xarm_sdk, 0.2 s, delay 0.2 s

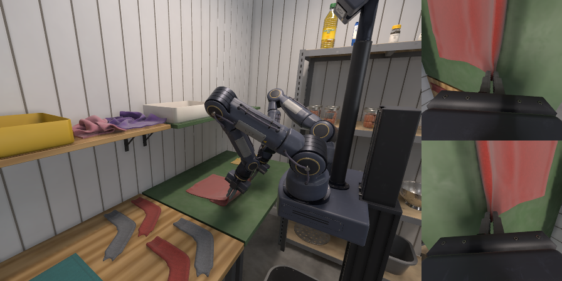R 390 -116 67, 42 0 -91, 91 0 42, 6. L 389 135 67, 42 0 -91, -91 0 -42, 6. Base. Camera -37 904 585, 56 -79 -27, -82 -58 1
right.set_servo_cartesian([389.6, -115.9, 67.1, 155.3, -0.2, 89.9])
right.set_gripper_position(46)
left.set_servo_cartesian([389.3, 135.0, 66.5, -155.1, -0.2, -90.1])
left.set_gripper_position(45)
base.move(0.0, 0.0, 0.0)

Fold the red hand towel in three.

right.set_servo_cartesian([367.9, -115.6, 30.3, 158.7, -0.1, 90.0])
right.set_gripper_position(57)
left.set_servo_cartesian([366.8, 135.1, 29.9, -158.8, 0.0, -90.1])
left.set_gripper_position(56)
base.move(-0.1, 0.0, 0.0)
